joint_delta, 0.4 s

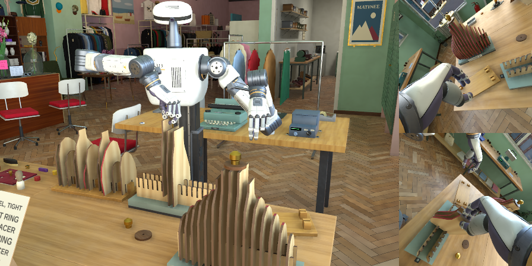R joints 98 8 -95 81 110 -57 -19, 507 136 345, -2 -7 -100, 3 100 -7, 1, tips 16 40 124, 22 57 123, 4 55 121, -10 40 67, -22 39 60. L joints 4 43 26 125 44 -100 14, 440 440 293, 0 0 -100, -98 -17 0, 23, tips 15 -28 124, 23 -66 126, 6 -66 125, -10 -40 66, -21 -39 59. Torso joints 767. Base. Camera 1703 600 637, -93 -27 -26, -28 96 -1

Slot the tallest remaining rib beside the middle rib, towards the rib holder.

R466547519545492562483499t501510496i500495498m500496498r500500500l500500499 L501500499501500499501501t500501500i499500500m500500500r500500501l500500500 B500500500
